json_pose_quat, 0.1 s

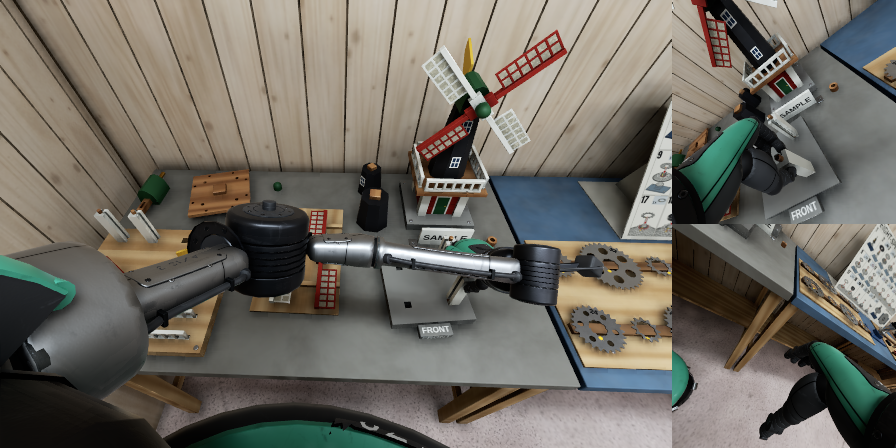R 115 -449 797, 1 1 -100, 100 0 1, 96, tips 15 -12 123, 21 106 124, 4 106 125, -13 107 122, -28 104 102. L 437 -130 940, 0 -1 -100, -93 -37 0, 8, tips 16 -30 124, 16 -60 125, 6 -46 63, -10 -43 56, -22 -42 51. Base. Head 17 49. Camera 79 23 1455, 62 19 -76, 30 -96 0
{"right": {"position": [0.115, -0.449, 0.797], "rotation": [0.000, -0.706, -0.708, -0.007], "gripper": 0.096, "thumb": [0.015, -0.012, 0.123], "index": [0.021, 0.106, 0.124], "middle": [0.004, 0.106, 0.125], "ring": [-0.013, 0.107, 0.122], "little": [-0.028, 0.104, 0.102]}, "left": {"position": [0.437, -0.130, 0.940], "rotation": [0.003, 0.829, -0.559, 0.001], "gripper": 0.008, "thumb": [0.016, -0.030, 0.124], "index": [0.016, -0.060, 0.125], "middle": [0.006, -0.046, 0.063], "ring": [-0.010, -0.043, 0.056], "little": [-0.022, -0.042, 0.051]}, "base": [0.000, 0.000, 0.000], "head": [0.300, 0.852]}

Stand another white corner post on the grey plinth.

{"left": {"position": [0.437, -0.130, 0.938], "gripper": 0.000, "thumb": [0.018, -0.050, 0.117], "index": [0.019, -0.039, 0.117]}, "head": [0.298, 0.850]}
